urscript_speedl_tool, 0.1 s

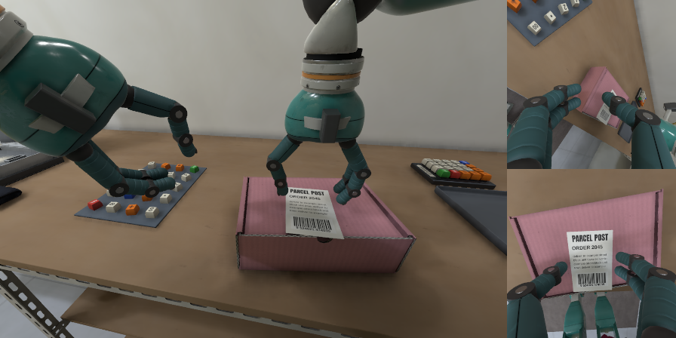R 90 166 246, 5 99 11, 99 -4 -14, 70, tips 0 -44 145, 12 43 147, -12 42 147. L -103 107 219, 40 74 53, 64 -64 42, 30, tips 0 24 146, 12 -23 146, -12 -23 147. Base. Head 0 28. Camera 275, 0 47 88, 100 0 0

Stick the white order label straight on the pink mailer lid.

speedl(in_tool([-0.018, 0.003, 0.030, 0.09, -0.32, 0.04]), a=5) # right
rq_move(112) # right
set_thumb([0.000, 0.000, 0.000]) # right
set_index([0.000, 0.000, 0.000]) # right
set_middle([0.000, 0.000, 0.000]) # right
speedl(in_tool([0.000, 0.000, 0.000, 0.00, 0.00, 0.00]), a=5) # left
rq_move(194) # left
set_thumb([0.000, 0.000, 0.000]) # left
set_index([0.000, 0.000, 0.000]) # left
set_middle([0.000, 0.000, 0.000]) # left
set_base([0.000, 0.000, 0.00])
set_head([0.00, 0.00])
